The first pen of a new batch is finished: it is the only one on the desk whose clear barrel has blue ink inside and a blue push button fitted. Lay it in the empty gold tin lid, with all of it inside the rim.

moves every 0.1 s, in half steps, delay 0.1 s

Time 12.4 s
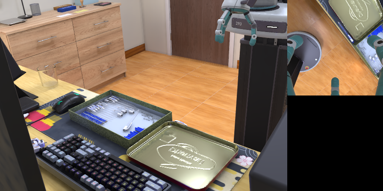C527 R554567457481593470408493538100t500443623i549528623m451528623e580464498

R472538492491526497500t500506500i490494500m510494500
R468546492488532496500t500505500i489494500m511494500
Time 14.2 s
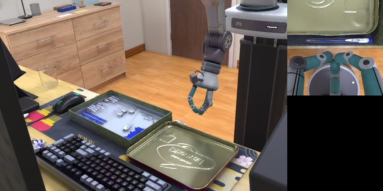C527 R531622453467588465465523591016t500483622i512507621m488507621e546515469

hold
hold
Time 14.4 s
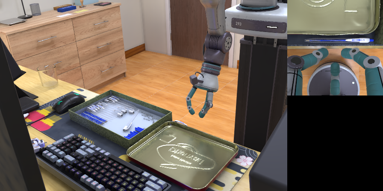C527 R531622453467588465464523591026t500480623i517510623m483510623e546515469

R501498502
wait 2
R499498503
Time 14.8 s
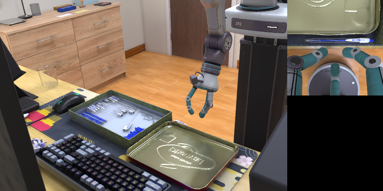C527 R531622453467588465464523591027t500480623i517510623m483510623e546515469

hold
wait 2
R499508496506500494500
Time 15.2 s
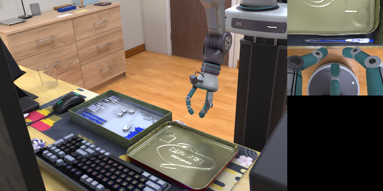C527 R531622453468588466464522591027t500480623i517510623m483510623e546515469

R495516491513500487500
R493522485517500482500
